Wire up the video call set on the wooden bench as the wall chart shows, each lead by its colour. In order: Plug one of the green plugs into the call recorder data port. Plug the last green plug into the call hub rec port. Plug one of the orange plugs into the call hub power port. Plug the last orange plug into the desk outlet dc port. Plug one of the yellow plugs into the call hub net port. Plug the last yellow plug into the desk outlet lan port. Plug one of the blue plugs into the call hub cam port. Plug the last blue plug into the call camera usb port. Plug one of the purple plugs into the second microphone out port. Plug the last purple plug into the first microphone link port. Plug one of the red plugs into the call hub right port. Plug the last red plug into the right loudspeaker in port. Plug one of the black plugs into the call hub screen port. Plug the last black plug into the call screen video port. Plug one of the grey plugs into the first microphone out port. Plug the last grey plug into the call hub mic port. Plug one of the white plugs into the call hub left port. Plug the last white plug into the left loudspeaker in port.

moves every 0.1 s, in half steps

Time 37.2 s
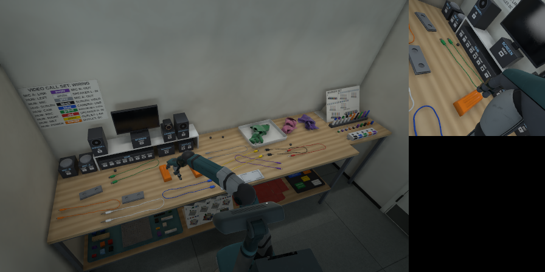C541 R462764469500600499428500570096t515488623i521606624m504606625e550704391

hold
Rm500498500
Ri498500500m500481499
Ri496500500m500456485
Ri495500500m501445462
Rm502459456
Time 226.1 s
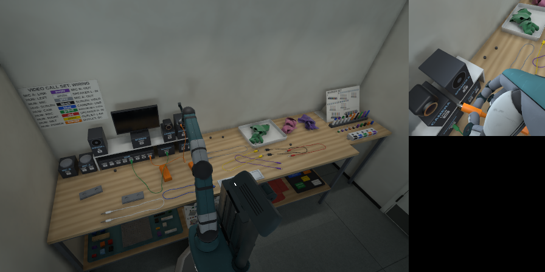C541 R469730540432569526571551549001t518534606i520555608m507545563e504704426

R548588533492520503500t501504498i500496498
R536598525494514503500
R527602518496510503500t501505498i500495497
R525604516496508503500i501494497
R522604513496508501500t501507497i501493496
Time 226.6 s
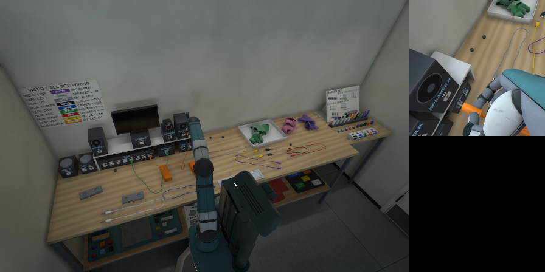C541 R477755547434568531575556536001t518534606i519556608m507545563e505706430

R520604513496508501500
R520604513498508500500t501508496i502492495
R520604513498506502500i502493496
R520604513498506500500i502492495
R519604515498506500500t501509496i501491495
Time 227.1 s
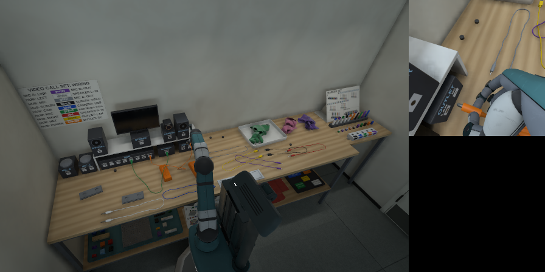C541 R481780550435568533576558531001t519534606i520556608m507545563e506710436

R517604518496508503500t501507497i500492496
R513602522t501506497i500493496
R511598531498506500500t501507497
R502576540t501508496i502492495
R493546546
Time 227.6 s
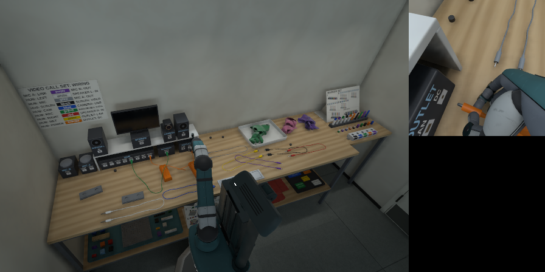C541 R484809558436569535577559525001t519534606i519555608m507545563e505721449

R491520534500500500500t500509496
R496506517
Rt500507497i500493496
R502498498502500500500t501504498i500495497
Ri500496498
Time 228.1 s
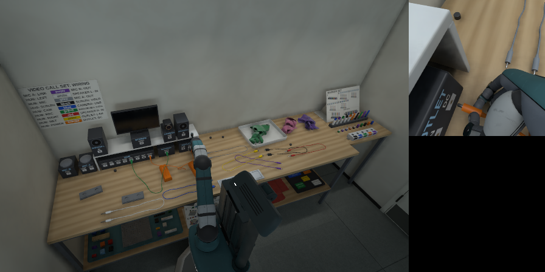C541 R483811563436568534577559525001t518534606i519555608m507545563e504726453

R500498500m500500501
hold
hold
hold
R500500500504498499500
R500502502510496498500
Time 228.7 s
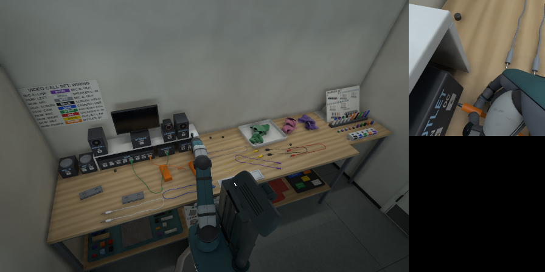C541 R483811563436568535577559526001t519534606i519556608m507545563e504725453

R501502504512494498500
R499500504514494498500
R499500504514496498500
R501502504512496498500
R501502506508498499500t500504499
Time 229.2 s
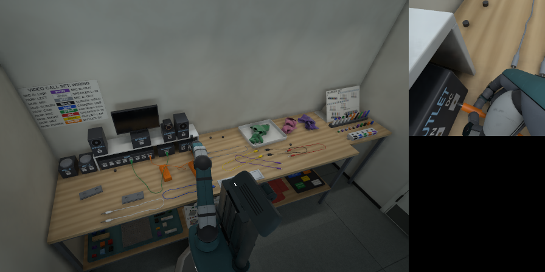C541 R483811564435565540576554537001t519534606i519556608m507545563e505724452

R499502506
R497500507502500500500
R497500507
R497500507
R497500507
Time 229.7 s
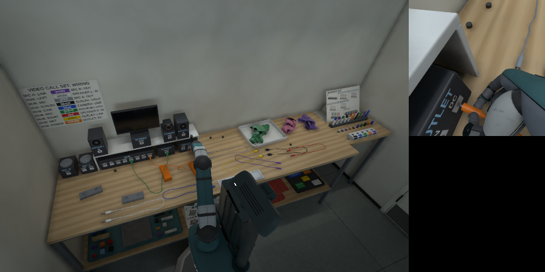C541 R482812566435564540576553538002t519534607i519556608m507545563e504725452

R497498507500500500500
R497498507t500505497i501494497
R497498507t501506497
Ri501493496
R499498504t502507497i502492496m500500499
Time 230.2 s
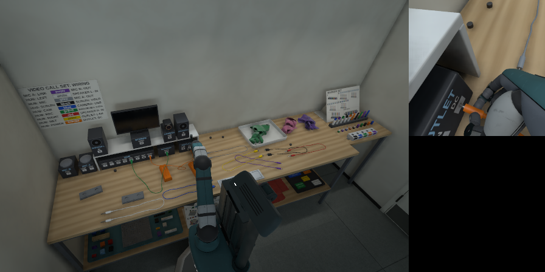C541 R482812567435564540576554538001t517534606i519556608m507545563e504726453

Rt502508497
Ri502491495
hold
hold
hold
R498498502
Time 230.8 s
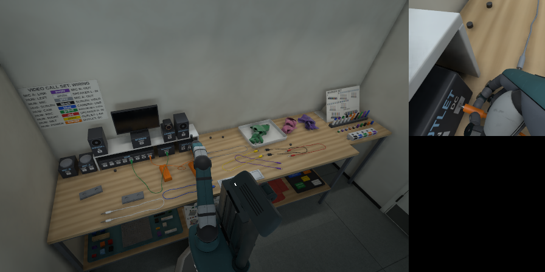C541 R482812567435564540576554538001t517535606i520556608m507545562e504726453

R498496502
R498494502
R496496503
R494500503
R496504503
